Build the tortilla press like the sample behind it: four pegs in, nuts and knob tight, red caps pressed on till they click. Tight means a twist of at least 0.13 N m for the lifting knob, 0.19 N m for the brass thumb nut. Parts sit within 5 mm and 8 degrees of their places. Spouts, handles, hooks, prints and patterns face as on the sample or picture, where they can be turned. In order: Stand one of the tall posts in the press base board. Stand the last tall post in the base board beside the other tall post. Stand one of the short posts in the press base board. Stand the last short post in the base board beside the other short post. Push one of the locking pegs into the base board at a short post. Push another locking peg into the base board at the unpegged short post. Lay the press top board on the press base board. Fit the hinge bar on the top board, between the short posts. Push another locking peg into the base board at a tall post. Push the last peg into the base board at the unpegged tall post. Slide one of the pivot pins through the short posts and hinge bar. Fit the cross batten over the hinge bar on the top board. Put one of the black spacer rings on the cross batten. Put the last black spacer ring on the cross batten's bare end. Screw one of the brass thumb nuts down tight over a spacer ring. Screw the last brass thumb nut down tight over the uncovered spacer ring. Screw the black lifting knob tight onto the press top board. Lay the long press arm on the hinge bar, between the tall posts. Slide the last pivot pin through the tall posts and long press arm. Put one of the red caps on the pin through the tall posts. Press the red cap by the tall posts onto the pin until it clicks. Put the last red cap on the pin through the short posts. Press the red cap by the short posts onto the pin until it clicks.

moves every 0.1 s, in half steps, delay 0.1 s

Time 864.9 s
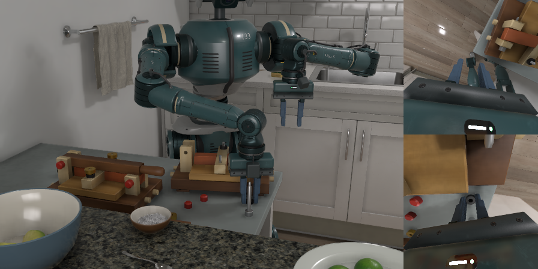C518 R533636519500600500600500506020e466567552 L566597566500600499401500510035e629558605

hold
hold
R500480500
R498458501
R497436502500498500500
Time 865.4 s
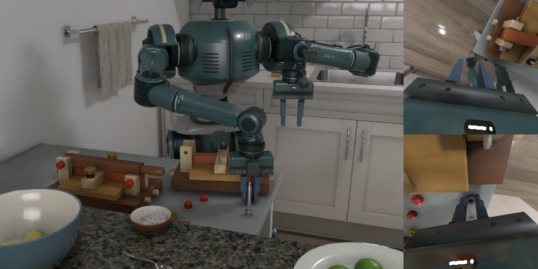C518 R533633519500600500600500506020e466567552 L566597566500600499401500510035e629558605

R493424508500494500500
R485416517500488500500
R473416527500484500500e459452497
R463424537500484500500
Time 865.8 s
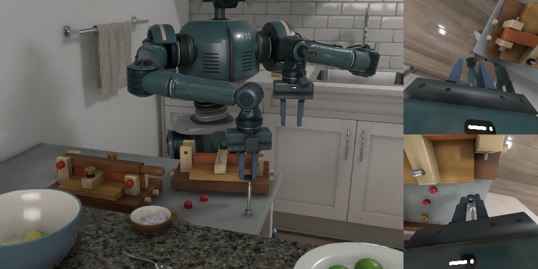C518 R530617522500600499599500512020e461559551 L566597566500600499401500510035e629558605

R456434545503484500500
R450444552503484500500
R445458556501484502500
R451486551500488500500
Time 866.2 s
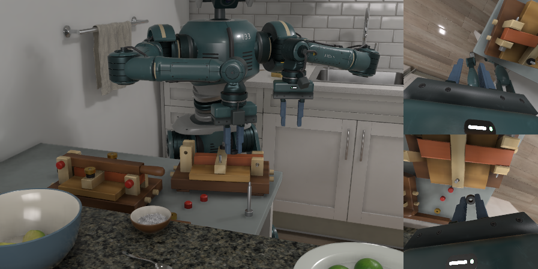C518 R521604532500600499597500524020e449551551 L566597566500600499401500510035e629558605

R463510537500492500500
R479524522503496500500
R492522509
R498514501
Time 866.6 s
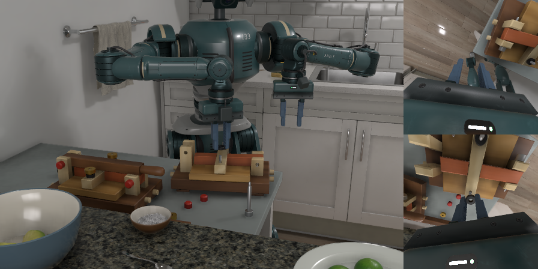C518 R514606539500600500596500529020e440552554 L566597566500600499401500510035e629558605

R500506500
R500502500
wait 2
R500502500
R499506498498500501500
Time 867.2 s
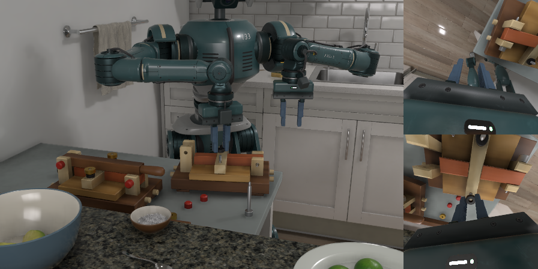C518 R514607539500600500596500529020e440553554 L566597566500600499401500510035e629558605

R499510498
R502512499
R500512500
R500514500
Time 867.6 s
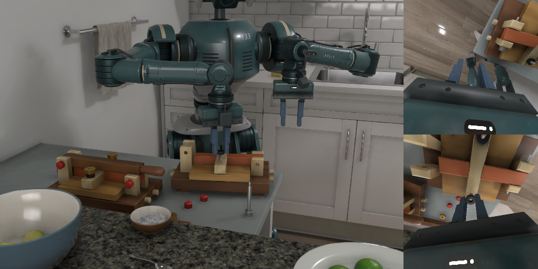C518 R514608538500600499596500529020e440553554 L566597566500600499401500510035e629558605

R500512500
R500510500
R500506500
hold
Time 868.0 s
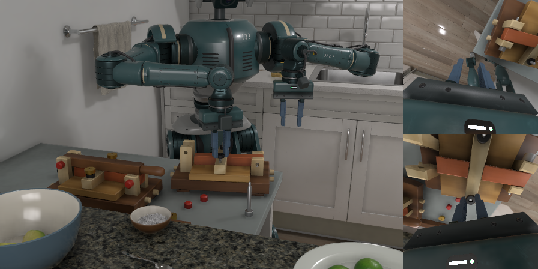C518 R514611538500600499596501529020e440554554 L566597566500600499401500510035e629558605

hold
hold
R500506500
R500512500
R500516500
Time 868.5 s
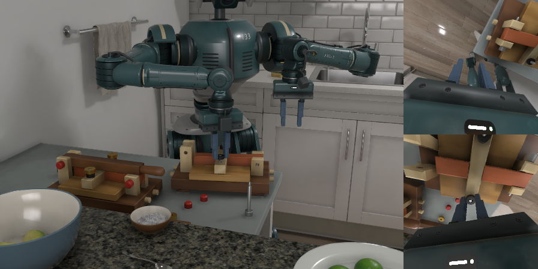C518 R514612538500600499596500529020e440555554 L566597566500600499401500510035e629558605

R500514500
R500512500
R500508500500500500514
hold
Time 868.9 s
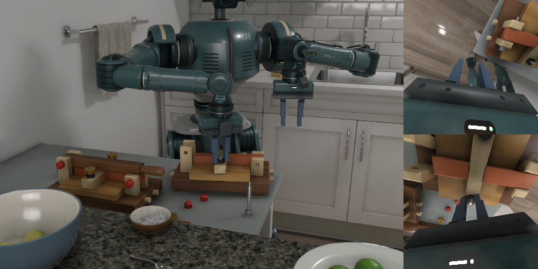C518 R514614538500600499596501529020e440556554 L566597566500600499401500510035e629558605

hold
hold
hold
hold
R500478500
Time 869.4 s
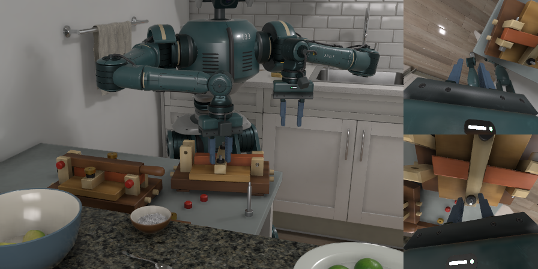C518 R514615538500600499596501529034e440556554 L566597566500600499401500510035e629558605

R496454495500500500515
R480442475500504500500
R464448452500510500500
R448468431502518499500
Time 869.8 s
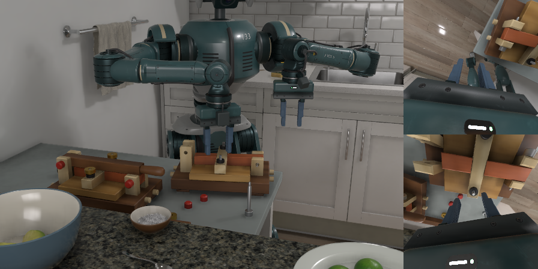C518 R510605533500600499597500526049e438552555 L566597566500600499401500510035e629558605

R440490420502526499500
R437508417500528500500
R437516417498528501500
R438524419498530501500
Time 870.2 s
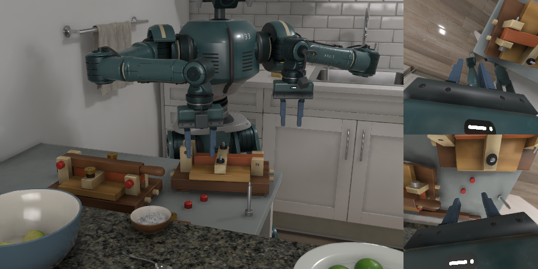C518 R499604519500600500600500509049e434552556 L566597566500600499401500510035e629558605

R441532422500530500500
R446546428500528500500
R452560436500526500500e510518497
R466568453498520501500
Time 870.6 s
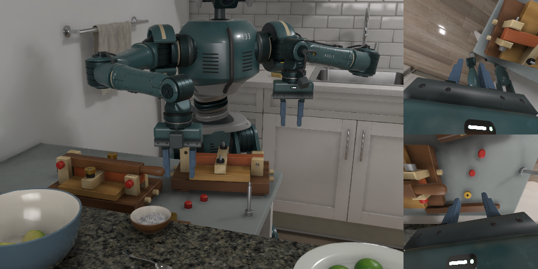C518 R486612503501600501599500488049e433555556 L566597566500600499401500510035e629558605

R479566473498512501500
R491552489
R496532495
R500516497499500498500
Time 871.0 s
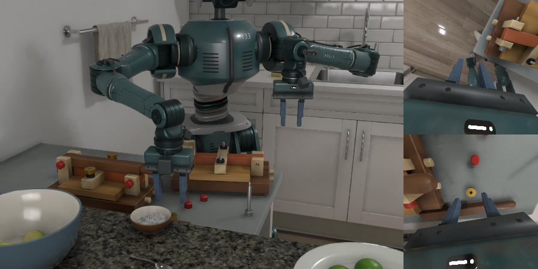C518 R482624497500600501598500480049e436559556 L566597566500600499401500510035e629558605

hold
R500502500
hold
hold
hold
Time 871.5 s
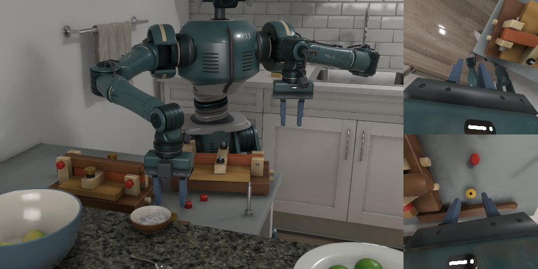C518 R482626497501600500598499480049e436561556 L566597566500600499401500510035e629558605

R500508500
R501520502498502501500
R501532502
R501538502
R500532500
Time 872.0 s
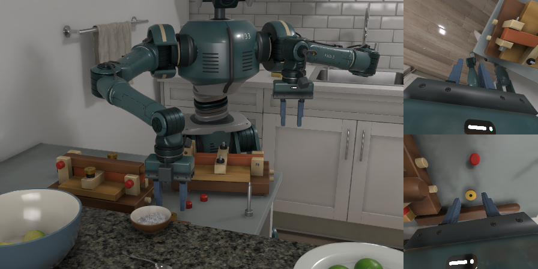C518 R482630497500600499598500479049e436562556 L566597566500600499401500510035e629558605

R500520500
R500512500
R500510500
hold
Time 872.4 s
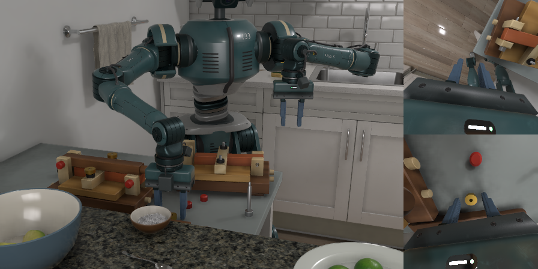C518 R482635497500600500598500480049e437564556 L566597566500600499401500510035e629558605

R500504500
R500502500500500500460
R500500500500500500460
R500500500500500500460
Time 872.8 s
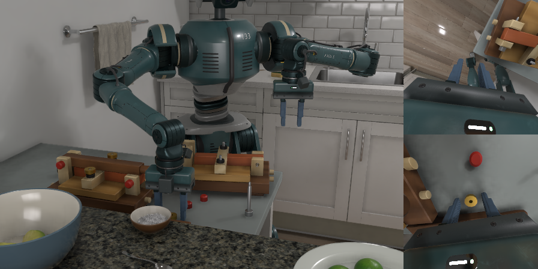C518 R482636497500600500598500480046e437565556 L566597566500600499401500510035e629558605

R500500500500500500463
hold
hold
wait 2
R500474500
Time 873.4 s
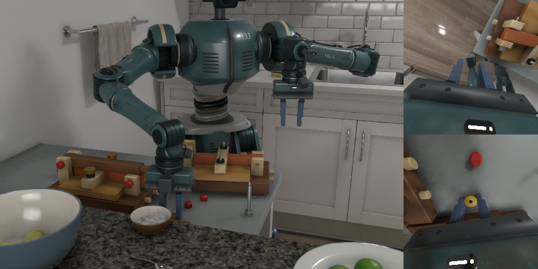C518 R482636497500600500598500480027e437565556 L566597566500600499401500510035e629558605

R501446502500498500500
R509416511500488500500
R514404527501474502500
R523406545500456500500
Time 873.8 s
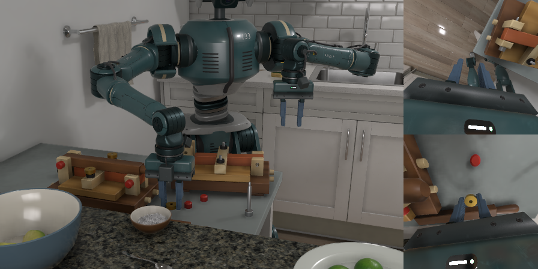C518 R483623499500600499599500485027e434558556 L566597566500600499401500510035e629558605

R532420564500440500500
R539438579501430502500
R543450586503428500500
R546462591503428500500
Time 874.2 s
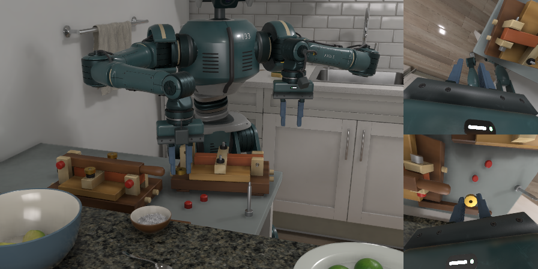C518 R489608511500600499597501523027e430553558 L566597566500600499401500510035e629558605

R548472592503428500500e497484502
R547480595502428499500e506486498
R548484597502428499500e508488497
R548488597500428500500
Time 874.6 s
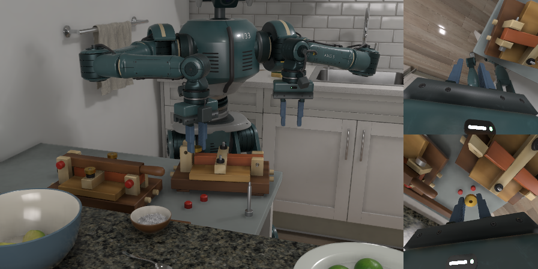C518 R499602530500600499573501569027e429550558 L566597566500600499401500510035e629558605

R548488597501428502500
R550494598503432500500
R550502598502438499500
R543516586502458499500
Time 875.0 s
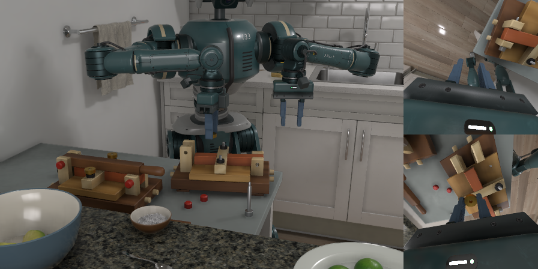C518 R509600551499600499529501596027e434549556 L566597566500600499401500510035e629558605

R535526570500476500500
R521530542
R509526518
R504518505
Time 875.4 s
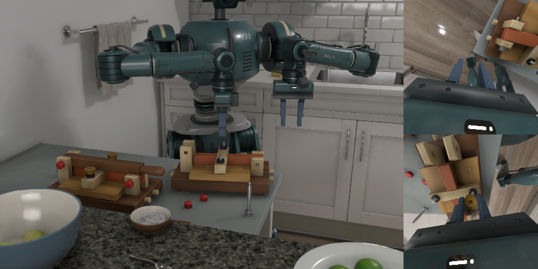C518 R517605566500600499507501600027e443552553 L567597566500600499401500510035e629558605

R501508502
hold
hold
R499500498
R499502498502500499500
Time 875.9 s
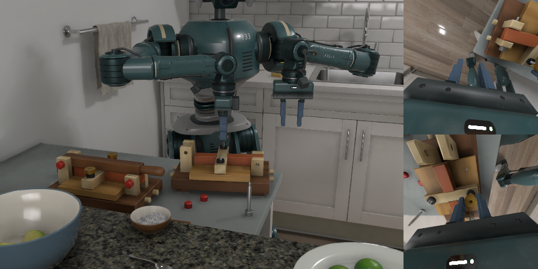C518 R517607566500600499508501600027e443553553 L566597566500600499401500510035e629558605

R500508500
R500512500
R500516500
R500516500
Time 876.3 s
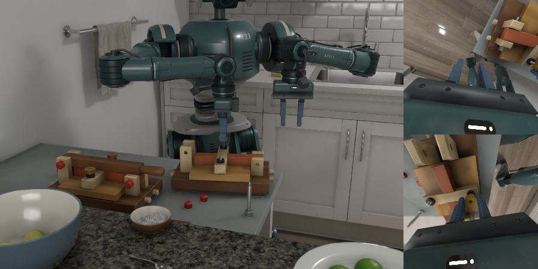C518 R517608566500600500508500600027e442554553 L566597566500600499401500510035e629558605

R500512500
R500508500
R500504500
R500502500
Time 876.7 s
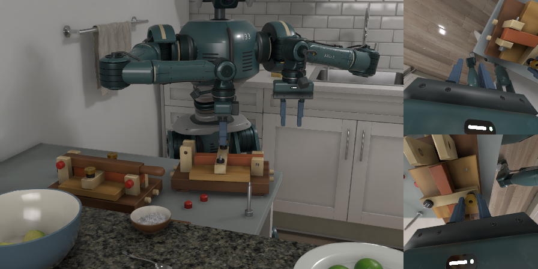C518 R517611566500600500508500600027e442555553 L566597566500600499401500510035e629558605

hold
hold
R500502500500536500500
R502502499500574500500
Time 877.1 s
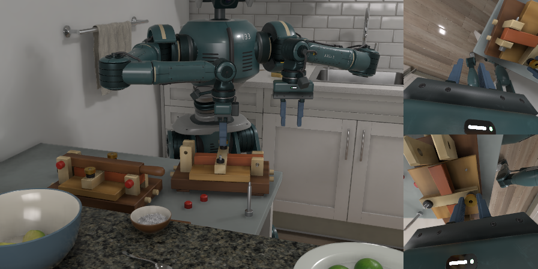C518 R517611566500600500510500600027e443555553 L566597566500600499401500510035e629558605

R502502499501600502500e504496499
R500502500501612502500
R500504500500620500500
R500504500500620500500
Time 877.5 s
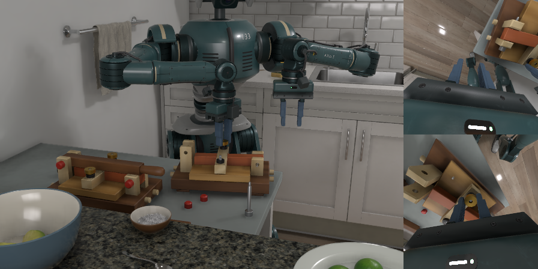C518 R517611566500600500574500567027e443555553 L566597566500600499401500510035e629558605

R500504500500620500500
R500504500500620500500
R500504500501620502500
R500504500501622502500
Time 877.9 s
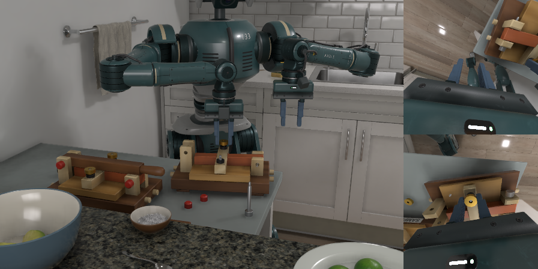C518 R517612566500600500597500475027e443557553 L566597566500600499401500510035e629558605

R500506500500622500500e500500500
R500506500500620500500
R498506501501620502500
R498506501501620502500
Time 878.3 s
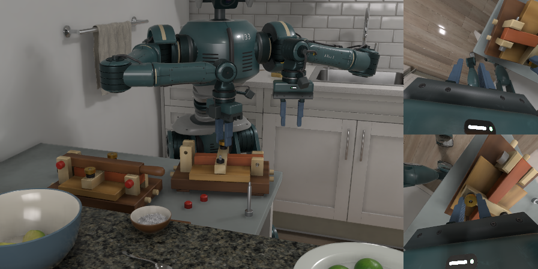C518 R517612566500600500553500415027e443557553 L566597566500600499401500510035e629558605

R498506501501620502500
R498506501501620502500
R498506501501620502500
R498506501501620502500
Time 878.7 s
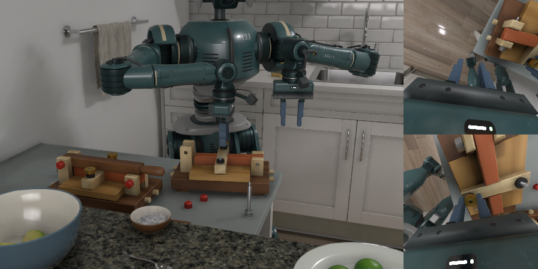C518 R518612566500600500469500405027e443559553 L566597566500600499401500510035e629558605

R498506501501620502500
R498508501501620502500e498508501
R498508501501620502500e500502500
R500508503501620502500
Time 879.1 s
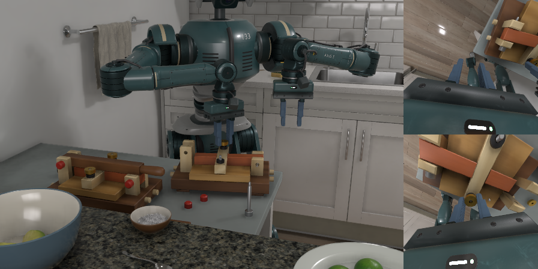C518 R517612566500600499404500473027e443560553 L566597566500600499401500510035e629558605

R500508503503622500500
R500508503502620499500
R500508503501620502500
R500508503501616502500
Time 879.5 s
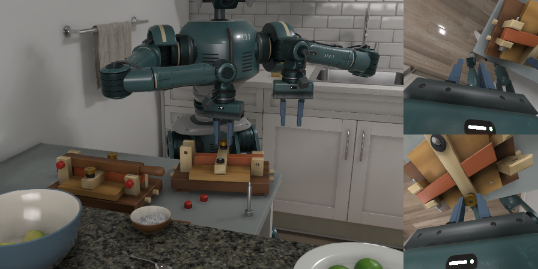C518 R517612566500600500417500556027e443562553 L566597566500600499401500510035e629558605

R500508503500596500500
R500508503500570500500
R501508502502538499500
R501508502503514500500
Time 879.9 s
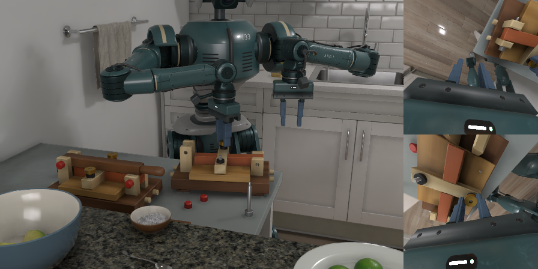C518 R517612566500600500456500590027e443563554 L566597566500600499401500510035e629558605

hold
R501508502500500500500
hold
hold
R500504500500498500510
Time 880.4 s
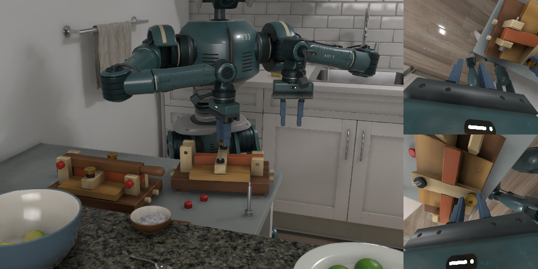C518 R517612566500600500459500591027e443563554 L566597566500600499401500510035e629558605

R500502500500492500509
R500500500500464500500
R501498504500432500500
R502498506500406500500e503486498
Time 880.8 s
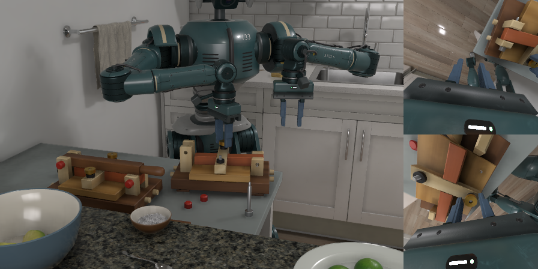C518 R517612566500600500437500578036e443563554 L566597566500600499401500510035e629558605

R505500506500392500500
R504500505502388499500
R501500504502386499500
R500500500500386500500
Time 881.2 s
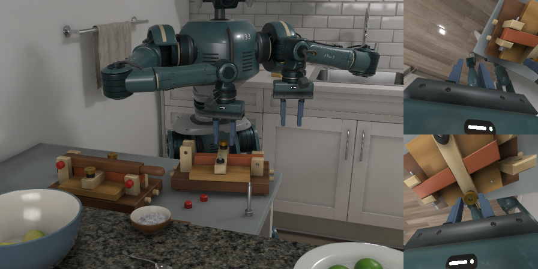C518 R518612567500600500402500520036e444561553 L566597566500600499401500510035e629558605

R500500500500386500500
R500500500500386500500
R500500500499386498500
R500500500499386498500e497490500
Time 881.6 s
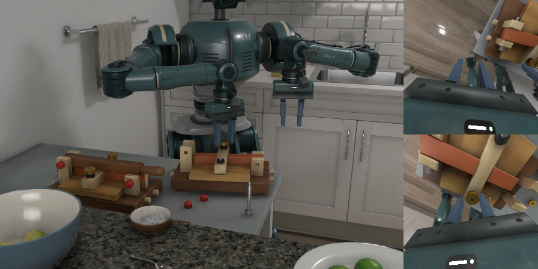C518 R518612567500600500419500441036e444561553 L566597566500600499401500510035e629558605

R500500500502386499500
R500500500502386499500
R503502500502386499500
R503500500499384498500
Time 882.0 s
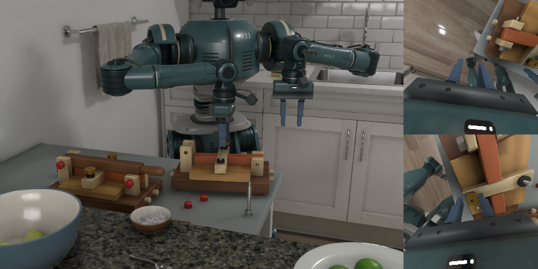C518 R518612567500600500488500401036e444559553 L566597566500600499401500510035e629558605

R501500502499384498500
R498500501500386500500
R500500500500386500500e502490499
R500500500500386500500
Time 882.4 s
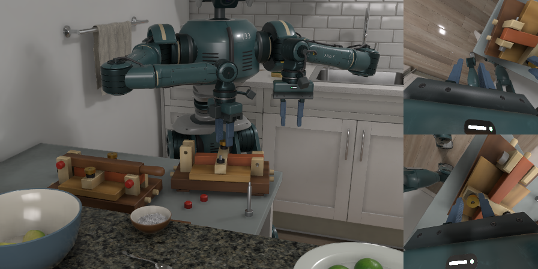C518 R518612567500600500565500424036e444559553 L566597566500600499401500510035e629558605

R500500500500386500500
R500500500502386499500
R500500500502386499500
R500500500500386500500
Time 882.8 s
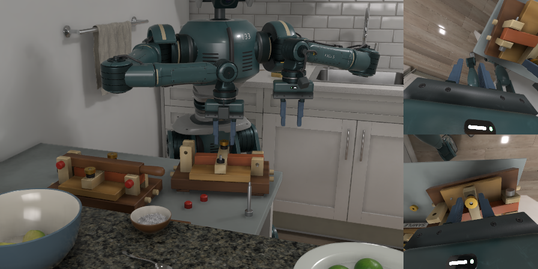C518 R518612567500600500600500497036e444557553 L566597566500600499401500510035e629558605

R500500500500386500500e502490499
R500500500500386500500
R500500500500386500500
R500500500500386500500
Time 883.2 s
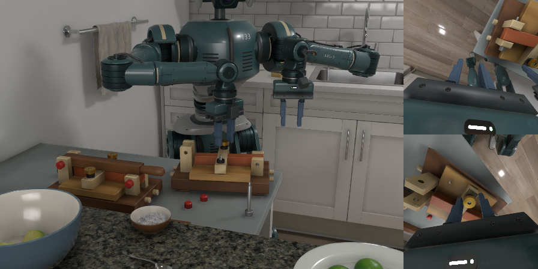C518 R518612567500600500570500572036e444556553 L566597566500600499401500510035e629558605

R500500500500390497500
R500500500500408497500
R500500500500432500500
R501500502500464500500
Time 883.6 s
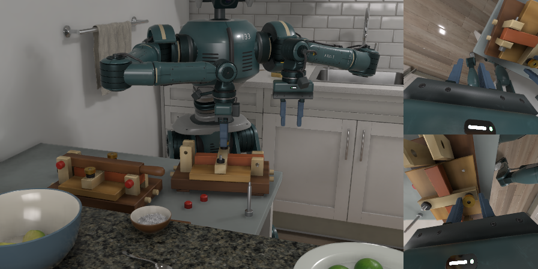C518 R518612567500600500505500600036e443556553 L566597566500600499401500510035e629558605

R503500500500488500500
hold
R500500500
R500500500500500500486
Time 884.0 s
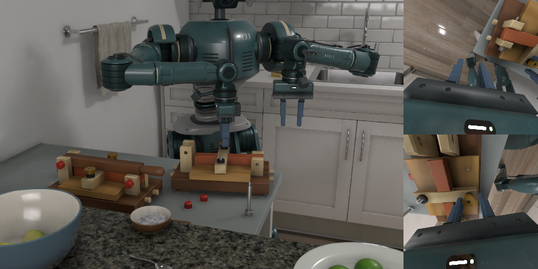C518 R518612567500600500495500600036e444556553 L566597566500600499401500510035e629558605

hold
R498500501500502500500
hold
R500500500500508500500
